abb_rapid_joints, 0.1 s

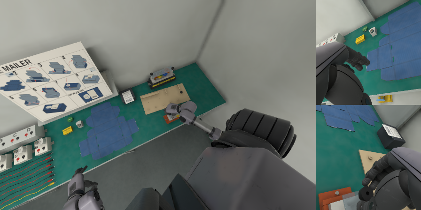R joints -33 14 120 24 -51 -20, 288 -285 910, 0 -1 -100, 92 39 0, 27, tips 14 25 124, 22 67 125, 5 68 125, -12 43 56, -28 40 51. L joints -20 24 124 14 -65 14, 381 348 1005, 0 0 -100, -100 0 0, 96, tips 15 12 123, 26 -105 124, 5 -106 125, -16 -106 122, -40 -102 103. Torso joints 642. Base. Camera 197 -42 1729, 24 -27 -93, -74 -67 0
T_ROB_R: MoveAbsJ [-32.6,14.4,119.9,23.7,-51.4,-20.4], vmax, fine, tool0;
T_ROB_R: g_MoveTo 26.9;
T_ROB_R: Set_thumb [14.5,25.3,124.1];
T_ROB_R: Set_index [22.2,66.5,125.2];
T_ROB_R: Set_middle [5.0,68.0,125.3];
T_ROB_R: Set_ring [-11.7,42.6,56.2];
T_ROB_R: Set_little [-27.6,39.6,51.3];
T_ROB_L: MoveAbsJ [-19.9,23.7,123.9,14.0,-65.4,14.2], vmax, fine, tool0;
T_ROB_L: g_MoveTo 96.0;
T_ROB_L: Set_thumb [15.0,12.0,123.1];
T_ROB_L: Set_index [25.9,-105.4,124.4];
T_ROB_L: Set_middle [5.0,-106.2,125.3];
T_ROB_L: Set_ring [-16.1,-106.3,121.7];
T_ROB_L: Set_little [-39.7,-102.0,103.2];
Set_torso [641.5];
Set_base [0.0,0.0,0.0];

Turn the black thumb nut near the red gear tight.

T_ROB_R: MoveAbsJ [-27.2,26.4,117.3,51.7,-62.0,-51.4], vmax, fine, tool0;
T_ROB_R: g_MoveTo 27.5;
T_ROB_R: Set_thumb [14.6,25.0,124.1];
T_ROB_R: Set_index [22.1,67.7,125.2];
T_ROB_R: Set_ring [-11.8,41.8,60.8];
T_ROB_R: Set_little [-26.6,37.6,56.3];
T_ROB_L: MoveAbsJ [-19.9,23.8,123.9,14.0,-65.4,14.3], vmax, fine, tool0;
Set_base [0.0,0.1,0.0];
